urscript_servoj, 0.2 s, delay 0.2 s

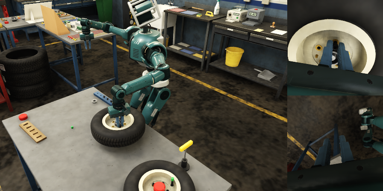R joints 94 64 -71 106 -82 110 135, 419 -322 243, 0 1 -100, -100 3 0, 20. L joints 111 76 -118 65 -82 85 -103, 425 609 117, -1 -1 -100, 100 0 -1, 12. Torso joints 410. Base. Camera 680 1579 922, -32 -79 -53, -93 37 1
servoj([1.6408, 1.1225, -1.2479, 1.8433, -1.4268, 1.9242, 2.3513]) # right
rq_move(210) # right
servoj([1.9325, 1.3268, -2.0627, 1.1336, -1.4271, 1.4893, -1.7969]) # left
rq_move(227) # left
set_torso([0.410])
set_base([0.000, 0.000, 0.0000])

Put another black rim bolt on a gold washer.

servoj([1.9257, 1.3312, -2.0630, 1.1428, -1.4341, 1.4741, -1.7914]) # left
rq_move(255) # left
set_base([0.000, 0.000, 0.0001])
